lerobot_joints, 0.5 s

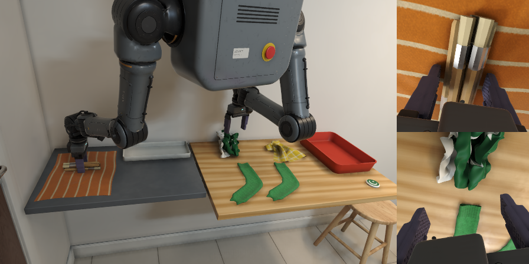R joints -30 -1 6 130 16 -100 -21, 250 -302 160, 0 0 -100, 0 -100 0, 94. L joints 10 0 15 70 13 -79 41, 462 360 14, 0 0 -100, 93 -36 0, 56. Torso joints 663. Base. Camera -581 484 687, 74 -51 -45, -54 -84 8
{"right_j1.pos": -30.4, "right_j2.pos": -0.6, "right_j3.pos": 6.4, "right_j4.pos": 130.0, "right_j5.pos": 15.6, "right_j6.pos": -100.0, "right_j7.pos": -21.2, "right_grip.pos": 100, "left_j1.pos": 10.1, "left_j2.pos": 0.2, "left_j3.pos": 15.4, "left_j4.pos": 70.0, "left_j5.pos": 13.0, "left_j6.pos": -79.3, "left_j7.pos": 40.8, "left_grip.pos": 60, "t1.pos": 663.4, "forward.pos": 0.0, "left.pos": 0.0, "turn_left.pos": 0.0}

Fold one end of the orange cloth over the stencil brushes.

{"right_j1.pos": -31.9, "right_j2.pos": 5.0, "right_j3.pos": -5.1, "right_j4.pos": 129.9, "right_j5.pos": 10.9, "right_j6.pos": -97.9, "right_j7.pos": -15.3, "right_grip.pos": 57, "left_j1.pos": 8.7, "left_j2.pos": 0.8, "left_j3.pos": 13.6, "left_j4.pos": 76.3, "left_j5.pos": 14.3, "left_j6.pos": -84.8, "left_j7.pos": 41.0, "left_grip.pos": 60, "t1.pos": 663.4, "forward.pos": 0.0, "left.pos": 0.0, "turn_left.pos": 0.0}
